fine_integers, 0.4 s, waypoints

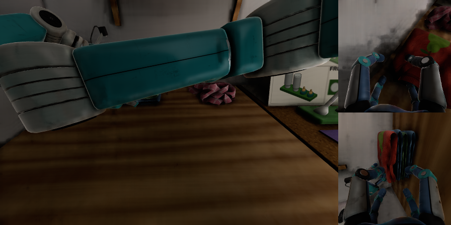R 482 56 854, 90 -7 -42, -24 73 -64, 61, tips 0 -37 123, 38 0 124, 0 37 123, -37 0 123. L 671 86 851, 32 -68 -66, -44 -73 53, 61, tips 0 37 123, 37 0 123, 0 -37 123, -37 0 123. Base. Head -11 37. Camera 163 -17 997, 78 -16 -61, -20 -98 0
48173,5598,85395,-7091,19258,-5438,6095,0,-3724,12310,3752,0,12351,0,3712,12303,-3726,0,12309,67103,8631,85053,23445,-4023,6134,6112,0,3735,12305,3722,0,12282,0,-3717,12299,-3716,0,12284,0,0,0,-1997,6489

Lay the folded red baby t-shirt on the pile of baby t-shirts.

47583,4964,85711,-7308,19072,-5318,6065,0,-3828,12260,3717,0,12346,0,3727,12297,-3691,0,12304,67342,9171,85078,23715,-3960,6077,6049,0,3773,12324,3747,0,12286,0,-3662,12304,-3817,0,12304,22,-1,2,-2003,6487
